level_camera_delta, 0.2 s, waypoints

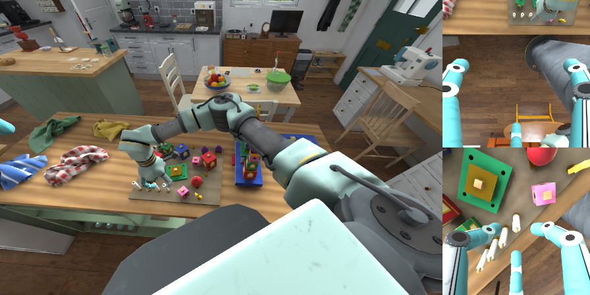R -246 557 289, 0 100 0, 8 0 -100, 50, tips 0 -33 147, 28 17 147, -29 17 147. L -383 138 119, 0 100 0, 90 0 44, 142, tips 0 82 147, 71 -41 147, -71 -41 147. Base. Head -26 49. Camera 670, 0 76 65, 100 0 0

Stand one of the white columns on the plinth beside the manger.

R501500501500500500499t500500500i500500500m499500500 L500500500500500500500 B500500500 E501500
